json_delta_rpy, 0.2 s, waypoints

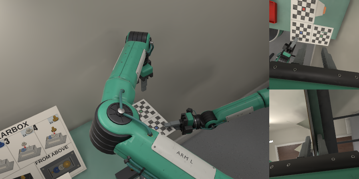R 614 115 800, 39 92 1, 0 1 -100, 18. L 695 197 1057, 6 0 -100, 100 5 6, 40. Base. Camera 89 537 1681, 65 -34 -68, -52 -85 -8

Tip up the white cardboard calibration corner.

{"right": {"position": {"x": 0.0, "y": 0.1, "z": -0.1}, "grip": 0.00}, "left": {"position": {"x": 0.1, "y": -0.2, "z": -0.2}, "rotation": {"roll": -0.2, "pitch": 0.6, "yaw": 0.0}}, "base": {"forward": -0.1, "left": 0.2, "turn_left": 0.0}}
